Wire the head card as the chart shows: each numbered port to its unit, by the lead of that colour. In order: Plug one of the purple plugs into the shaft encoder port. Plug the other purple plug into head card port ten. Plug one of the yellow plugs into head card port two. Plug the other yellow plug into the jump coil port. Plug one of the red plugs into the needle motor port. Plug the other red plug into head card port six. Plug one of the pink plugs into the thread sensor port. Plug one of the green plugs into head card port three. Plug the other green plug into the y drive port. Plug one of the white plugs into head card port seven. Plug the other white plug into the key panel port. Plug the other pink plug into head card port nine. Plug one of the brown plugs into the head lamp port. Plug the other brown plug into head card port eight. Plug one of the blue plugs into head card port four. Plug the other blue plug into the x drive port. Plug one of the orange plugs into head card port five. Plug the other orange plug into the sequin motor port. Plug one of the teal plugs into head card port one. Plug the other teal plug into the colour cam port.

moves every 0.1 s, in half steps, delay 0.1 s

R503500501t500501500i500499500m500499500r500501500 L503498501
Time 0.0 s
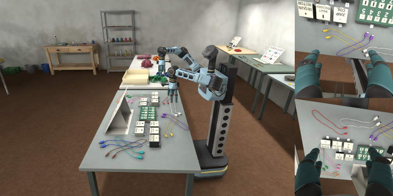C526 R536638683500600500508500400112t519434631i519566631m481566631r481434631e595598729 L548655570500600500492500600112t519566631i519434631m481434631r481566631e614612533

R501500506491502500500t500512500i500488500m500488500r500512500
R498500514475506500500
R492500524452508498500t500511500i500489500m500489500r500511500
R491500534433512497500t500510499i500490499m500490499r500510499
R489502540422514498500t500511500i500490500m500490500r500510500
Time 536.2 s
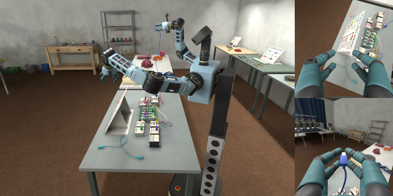C526 R523529650430515570569491572005t519489631i519510631m481514632r481485632e581583652 L438600527485583554596500528040t519528631i519472631m481472631r481528631e508582460

R541496517497454443500e566448518
R539496518491448448500e566454515
R537496519486442456500e570456513
R536496517479438464500e570466513
R537498519474436473500e567472512
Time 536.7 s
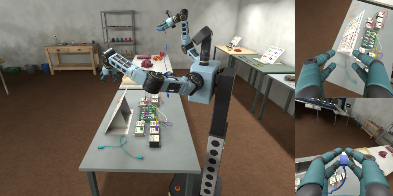C526 R530529652423544546536470589005t519489631i519510631m481514632r481485632e593573655 L438600527485583554596500528040t519528631i519472631m481472631r481528631e508582460

R537498519468434483500e560482511
R537496519466434491500e552488509
R535496520462434497500e533498507
R535496520463434503500e515506508
R536498522463434511500
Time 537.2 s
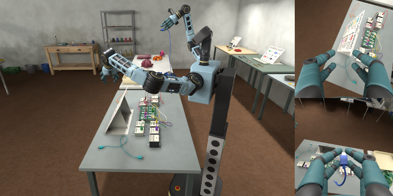C526 R537530655420560498489488599005t519489631i519510631m481514632r481485632e605569657 L438600527485583554596500528040t519528631i519472631m481472631r481528631e508582460

R536500522463436515500
R538502521464438521500
R541502522464440526500
R542504521467442531500
R546504523468444535500
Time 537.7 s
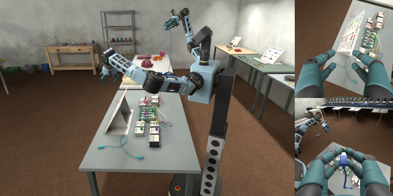C526 R544529658427544448446508584005t519489631i519510631m481514632r481485632e605573660 L438600527485583554596500528040t519528631i519472631m481472631r481528631e508582460

R553504524471446540500
R559506526473450543500
R565506525482464534500
R564508523491480525500
R548522513499492512500
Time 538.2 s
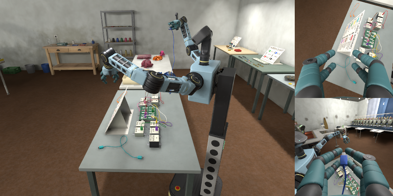C526 R555529663444513418418504557005t519489631i519510631m481514632r481485632e604581662 L438600527485583554596500528040t519528631i519472631m481472631r481528631e508582460

R529540503505498502500
R512566496509498495500
R503586496511498492500e529564516
R500600496513498491500
R499606494515500490500
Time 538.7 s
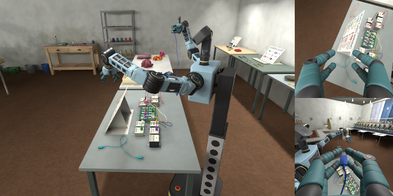C526 R561538665446513417416499555005t519489631i519510631m481514632r481485632e609590665 L438600527485583554596500528040t519528631i519472631m481472631r481528631e508582460

R497606490517500489500
R495606487517500489500
R490604481518498486500
R484604474518498486500
R478602466519498485500
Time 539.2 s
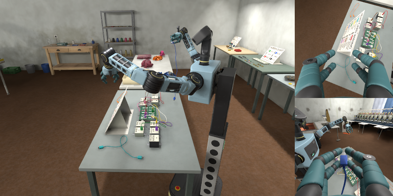C526 R559560663447525419416500555005t519489631i519510631m481514632r481485632e618604667 L438600527485583554596500528040t519528631i519472631m481472631r481528631e508582460

R474600464520500487500e543532496
R472596460520500487500e542526494
R474596459520500487500e537522494
R473596458520500487500
R472596458520500487500
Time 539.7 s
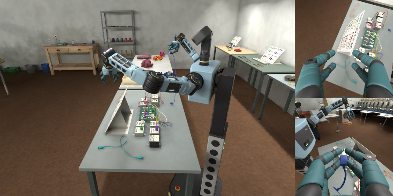C526 R554581657450540423416500554005t519489631i519510631m481514632r481485632e627611666 L438600527485583554596500528040t519528631i519472631m481472631r481528631e508582460

R470596459520500487500
R470596459519500488500
R472596458519500488500
R472596460519500488500
R472598460519500488500
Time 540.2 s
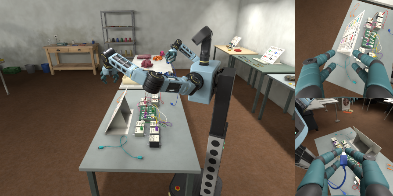C526 R547601648455554430416500554005t519489631i519510631m481514632r481485632e631615665 L438600527485583554596500528040t519528631i519472631m481472631r481528631e508582460

R472598460519500488500
R472596458519500488500
R472596458520500487500
R472596458520500487500e477532494
R472594460519502490500
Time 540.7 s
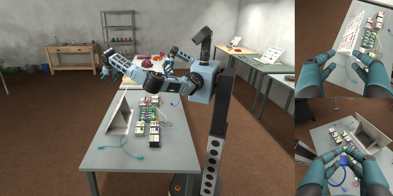C526 R541622640460567437416500554005t519489631i519510631m481514632r481485632e631620664 L438600527484583554596500528040t519528631i519472631m481472631r481528631e508582460

R475582466516502492500
R482566473512500494500
R489540483509500495500
hold
hold
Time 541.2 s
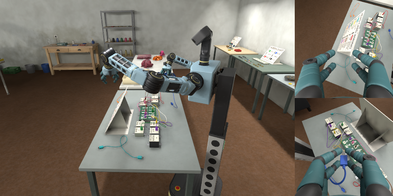C526 R536638634465576445416500554005t519489631i519510631m481514632r481485632e627625663 L438600527485583554596500528040t519528631i519472631m481472631r481528631e508582460

R504500498
hold
hold
hold
hold
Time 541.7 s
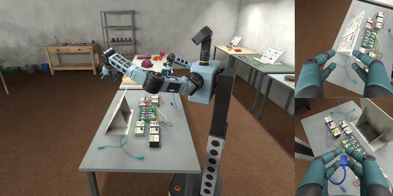C526 R536639634465576446416500554005t519489631i519510631m481514632r481485632e627625663 L438600527484583554596500528040t519528631i519472631m481472631r481528631e508582460

hold
hold
hold
hold
hold
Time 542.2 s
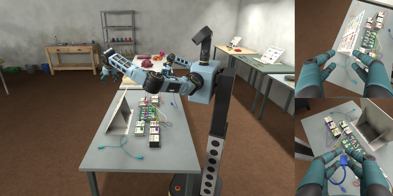C526 R536639634465576446416500554005t519489631i519510631m481514632r481485632e627625663 L438600527485583554596500528040t519528631i519472631m481472631r481528631e508582460

hold
hold
R493510490508494494500
R483522480519488488500
R470536464535482480500
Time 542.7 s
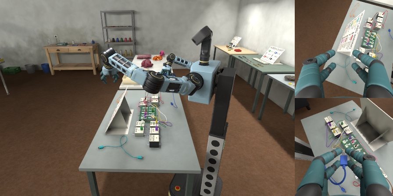C526 R536639634466577446416500554005t519489631i519510631m481514632r481485632e626625663 L438600527484583554596500528040t519528631i519472631m481472631r481528631e508582460

R459546452545476474500
R453554445554472474500
R453556441557470475500e369494474
R453558441559470478500e378476474
R455560440560470480500e382462469
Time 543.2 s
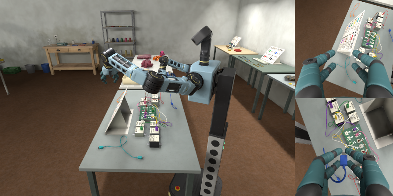C526 R528650625487594468408501539005t519489631i519510631m481514632r481485632e604628660 L438600527484583554596500528040t519528631i519472631m481472631r481528631e508582460

R451568437561472484500e379452459
R447576433562472485500e378452444
R440586428560472489500e377462424
R434592426557472493500e381482402
R439602430552474495500e398506391
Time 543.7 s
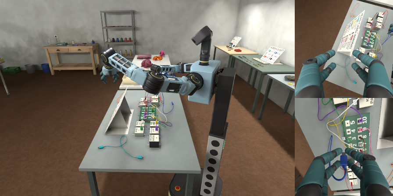C526 R517664613503600509402501519005t519489631i519510631m481514632r481485632e579619650 L438600527484583554596500528040t519528631i519472631m481472631r481528631e508582460

R448608439544478497500e420522391
R466600457530484500500
R485586476
R497568490
R505558497
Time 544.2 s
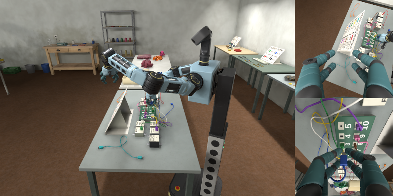C526 R507684602503593538400501506005t519489631i519510631m481514632r481485632e563622631 L438600527485583554596500528040t519528631i519472631m481472631r481528631e508582460

R509550500
R513542500
R520532499
R524520499
R520510499
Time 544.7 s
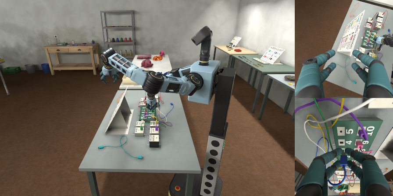C526 R508695602502593538400500505005t519489631i519510631m481514632r481485632e564627629 L438600527485583554596500528040t519528631i519472631m481472631r481528631e508582460

hold
hold
hold
hold
hold
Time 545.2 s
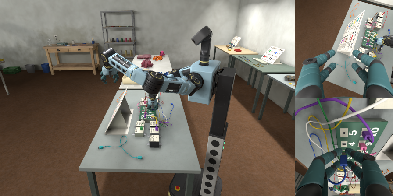C526 R510696601502593537400500505005t519489631i519510631m481514632r481485632e565628630 L438600527485583554596500528040t519528631i519472631m481472631r481528631e508582460

hold
hold
R501518502500502500500
R499536503
R499550503500504500500
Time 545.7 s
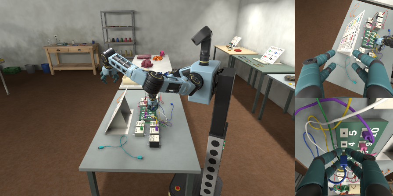C526 R510697602502593537400500506005t519489631i519510631m481514632r481485632e565628630 L438600527485583554596500528040t519528631i519472631m481472631r481528631e508582460

R501552502
R504540503
R504528500
R503516501
R503510501
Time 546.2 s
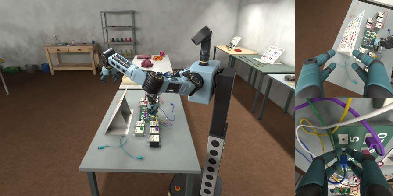C526 R510706602503593537400500507005t519489631i519510631m481514632r481485632e566632627 L438600527485583554596500528040t519528631i519472631m481472631r481528631e508582460

R502508499
R504506498498500501500
R504502498485500501500
R504500500470500502500e519496535
R503498501456500503500
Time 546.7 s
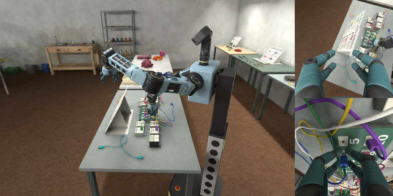C526 R510707601503594534400500507005t519489631i519510631m481514632r481485632e566633627 L438600527485583554596500528040t519528631i519472631m481472631r481528631e508582460

R504498503454500504500
R503498501465500502500
hold
hold
hold
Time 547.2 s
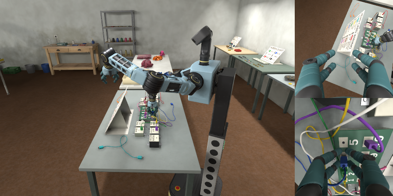C526 R510707601501599512400500507005t519489631i519510631m481514632r481485632e571633635 L438600527485583554596500528040t519528631i519472631m481472631r481528631e508582460

hold
hold
R503506496
R502512495
R503516494
R503518494
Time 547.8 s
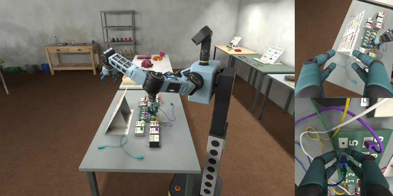C526 R510707601501599512400500507005t519489631i519510631m481514632r481485632e571633635 L438600527484583554596500528040t519528631i519472631m481472631r481528631e508582460

R503520496
R504522498496500500500
hold
hold
hold
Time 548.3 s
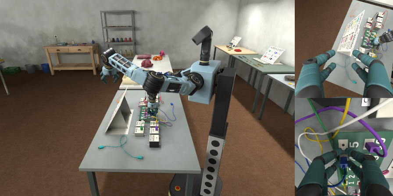C526 R510709601501599512400500507005t519489631i519510631m481514632r481485632e571634634 L438600527484583554596500528040t519528631i519472631m481472631r481528631e508582460

hold
R503506496
R504498498
R504496498
R503496496
R503496496
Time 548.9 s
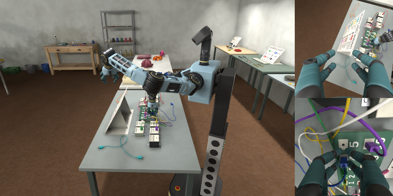C526 R510709601501599511400500507005t519489631i519510631m481514632r481485632e571634634 L438600527485583554596500528040t519528631i519472631m481472631r481528631e508582460

hold
R503502496
R503506496t500494500i500507500m500467478r500534478
Rt500483500i500518500m500478483r500523483
Rm500481485r500520485
Rm500483487r500517487
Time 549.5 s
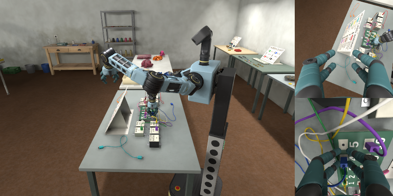C526 R510709601501599511400500507016t519483631i519516631m481515631r481485631e571634634 L438600527484583554596500528040t519528631i519472631m481472631r481528631e508582459

Rm500485490r500515490
R503498496m500488492r500513492
Rm500490494r500511493
Rm500492496r500509495
Rm500494498r500507497
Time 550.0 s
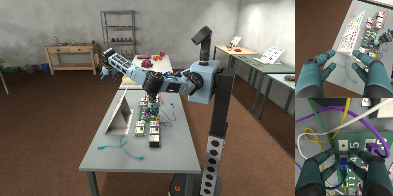C526 R510710601501599511400501507040t519472631i519528631m481516627r481485627e572634634 L438600527485583554596500528040t519528631i519472631m481472631r481528631e508582459

Rm500496499r500504499
Rm500498500r500502500
Rm500500501r500500501
Rm500502501r500498501
Rm500504502r500496502
Rm500505502r500495502
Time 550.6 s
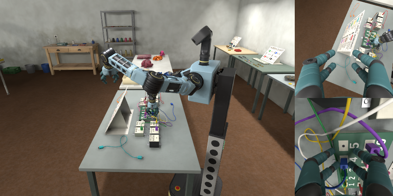C526 R510710600501599510400501507040t519472631i519528631m481518628r481482628e572634634 L438600527485583554596500528040t519528631i519472631m481472631r481528631e508582459

Rm500508502r500493502
Rm500508502r500493502
Rr500493502
Rr500494501
Rr500495501
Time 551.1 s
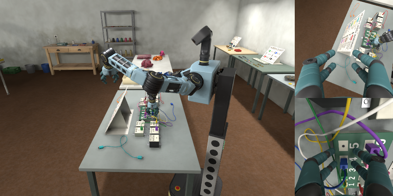C526 R510710600501599510400501507040t519472631i519528631m481527631r481474631e572634634 L438600527485583554596500528040t519528631i519472631m481472631r481528631e508582460

Rr500496500
hold
Rr500499500
Rr500501500
hold
R503490501
R503444501496500502500r500501500
R503388501492500502500
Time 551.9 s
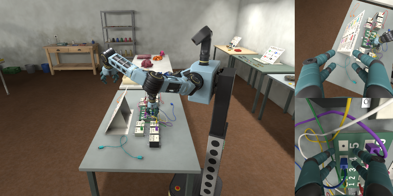C526 R510709600501599510400501507040t519472631i519528631m481527631r481471631e572634634 L438600527485583554596500528040t519528631i519472631m481472631r481528631e508582460

R502344504486500503500e506442551
R503334505482500500500
R505376504
R504430503490498498500
hold
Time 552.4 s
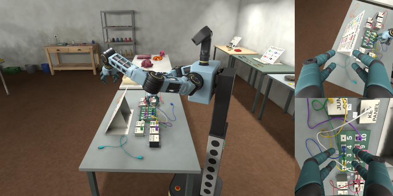C526 R510682601500600501400500507040t519472631i519528631m481528631r481472631e573625643 L438600527485583554596500528040t519528631i519472631m481472631r481528631e508582460

hold
R503498501500500500500
hold
hold
R504496500 L504494500
R503484501e496484497 L504482500e497484504
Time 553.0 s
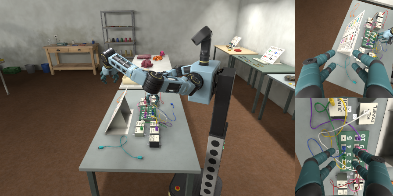C526 R510680600500600500400500506040t519472631i519528631m481528631r481472631e573624644 L438600527485583554596500528040t519528631i519472631m481472631r481528631e508582460

R503466501e496466497 L503466501e497466504
R503446501e497448499 L504446503e498448505
R504436500e497442499 L505436502e497442508
R504438500e497444499 L505436502e497444506
R504438503e497444499 L504436500e497444506
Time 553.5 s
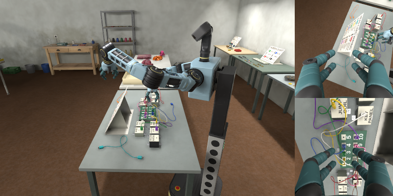C526 R510672600500600500400500506040t519472631i519528631m481528631r481472631e573617644 L438591527485583554596500528040t519528631i519472631m481472631r481528631e508575460

R503442501e498446496 L503442501e497444506
R503444501e498444496 L503444501e497444504
R503446501e498444496 L504446503e499444503
R503454501e498446496 L505452502e499446498
R503470501e498462496 L504468500e500460500
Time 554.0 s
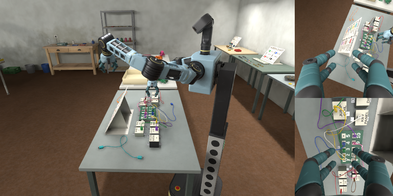C526 R510660600500600500400500506040t519472631i519528631m481528631r481472631e573606644 L438580527485583554596500528040t519528631i519472631m481472631r481528631e508564460

L504484500e498480501
hold
R503496501
hold
hold
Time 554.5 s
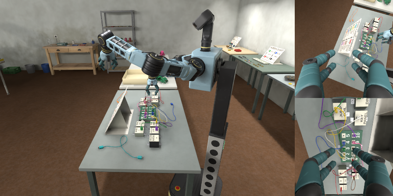C526 R509658600500600500400500506040t519472631i519528631m481528631r481472631e573601643 L438577527485583554596500528040t519528631i519472631m481472631r481528631e508559460

hold
B500500502
B500498510
B500494525
B499490542
B499487555
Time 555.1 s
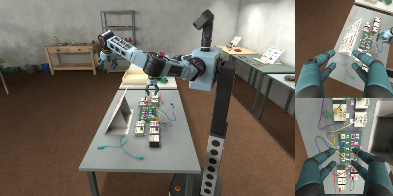C526 R508658598500600500400500503040t519472631i519528631m481528631r481472631e571601643 L439577523483583553595500531040t519528631i519472631m481472631r481528631e511559457

B500485565
B500483572
B500483574
B499484572
B500485566
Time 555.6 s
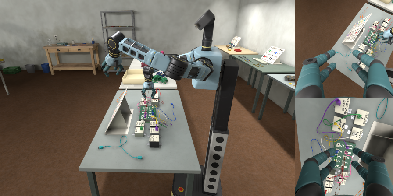C526 R501658581500600500402500480040t519472631i519528631m481528631r481472631e551601639 L451577491471583548585500552040t519528631i519472631m481472631r481528631e535559444

B500487556
B500490543
B499494527
B499497512
hold
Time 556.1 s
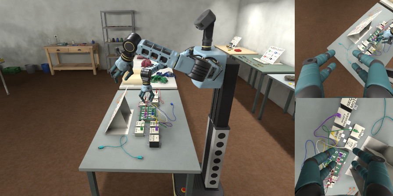C526 R497658566500600500407500463040t519472631i519528631m481528631r481472631e536601632 L464577469463583542575500567040t519528631i519472631m481472631r481528631e556559438

hold
R505500504500498500500
R514498522494486497500
R529498546486472494500
R545496573478452489500
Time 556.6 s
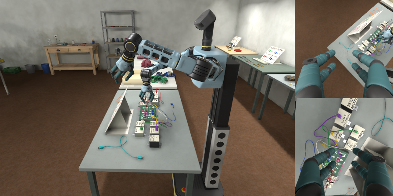C526 R498658566500600500408500461040t519472631i519528631m481528631r481472631e537601633 L465577468463583542574500567040t519528631i519472631m481472631r481528631e557559438

R560496593473436483500
R568494604473424478500
R573496609475418475500
R573496609479416473500
R572496607484414470500
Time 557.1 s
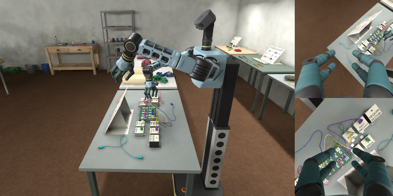C526 R509657583514598486433499426040t519472631i519528631m481528631r481472631e547601652 L465577469463583542574500567040t519528631i519472631m481472631r481528631e557559438

R569496606489414470500
R567496607490414469500
R567496607494414467500
R565496608498414467500e515482519
R565496606503414467500e508476516
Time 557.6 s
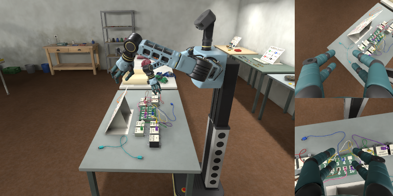C526 R523656605540591494486499401040t519472631i519528631m481528631r481472631e556599662 L465577469463583542574500567040t519528631i519472631m481472631r481528631e557559438

R563496603507414467500e504462516
R562496601511414469500e497454511
R561496599514414470500e497446511
R563496598517414473500e498446510
R563498598520414474500e500446509
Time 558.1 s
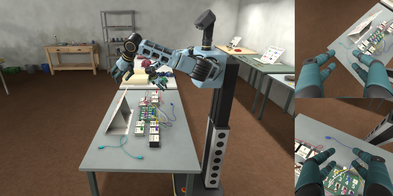C526 R536656627553581527545500411040t519472631i519528631m481528631r481472631e558591666 L465577469463583542574500567040t519528631i519472631m481472631r481528631e557559438

R564498597524414476500e509454513
R564498597527416479500e516468514
R565498595529416482500
R567502594531414486500
R568518591533414490500
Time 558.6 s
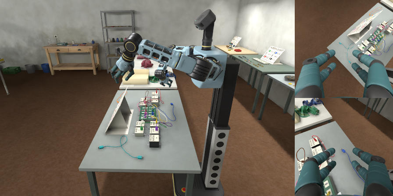C526 R548655647536566566588501452040t519472631i519528631m481528631r481472631e561583670 L465577469463583542574500567040t519528631i519472631m481472631r481528631e557559438

R567542585532418492500t500504500i500496500m500496500r500504500
R558584571529430496500t500507499i500489498m500489498r500511498e523552506
R548622556524442499500t500503500i500496500m500497500r500503500e511584490
R539650545521452501500t500508498i500488497m500487497r500513497e506612477
R536662538517460502500t500499501i500502501m500503501r500498501e515624468
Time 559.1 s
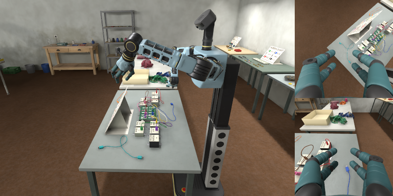C526 R559666664497548588600500503029t519477631i519522630m481521630r481478630e568589673 L465577469463583542574500567040t519528631i519472631m481472631r481528631e557559438

R534668534515462503500e529628460
R534664534513464504500t500496501e544626454
R531644529511468503500e551608455
R527616522506474503500r500498500e549586461
R518572513e536552474
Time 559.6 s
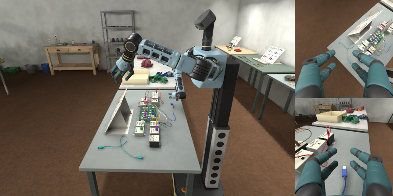C526 R564698672474536590596500528031t519476631i519523631m481523631r481477631e573615664 L465577469463583542574500567040t519528631i519472631m481472631r481528631e557559438

R510538506
R505514502498496501500
R503504501
hold
hold
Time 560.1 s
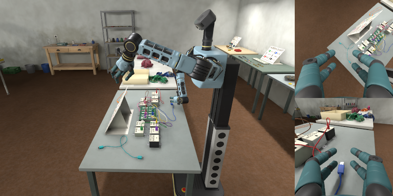C526 R566708674467534588594500535031t519476631i519524631m481524631r481476631e578622661 L465577469463583542574500567040t519528631i519472631m481472631r481528631e557559438

hold
hold
R500500500
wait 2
R495510494500508500500
R488522490499516498500
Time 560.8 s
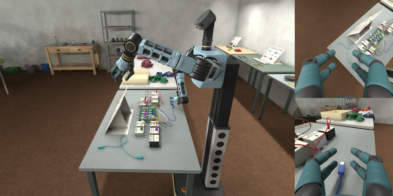C526 R566708674467534588594500535031t519476631i519524631m481524631r481476631e578622661 L465577469463583542574500567040t519528631i519472631m481472631r481528631e557559438

R485536490499518498500
R489544492499514498500
R495546494500508500500
R498542496
R502532499
